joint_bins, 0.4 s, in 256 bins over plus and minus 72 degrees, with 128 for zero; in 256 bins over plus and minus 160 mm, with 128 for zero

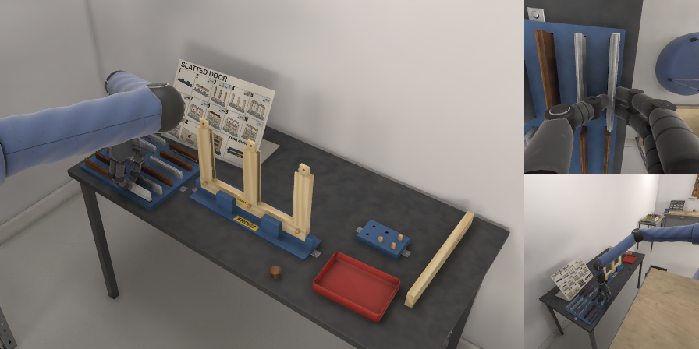R joints 79 13 -106 78 -71 -3 -23, 770 30 42, -8 0 -100, -100 2 8, 5, tips 0 -14 176, 15 13 178, -15 13 178. Torso joints 807. Base. Camera -199 -1212 1331, 63 45 -64, 58 -81 0

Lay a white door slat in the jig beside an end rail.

141 133 125 139 126 138 134 0 128 128 128 128 128 128 128 128 128 126 128 128 128
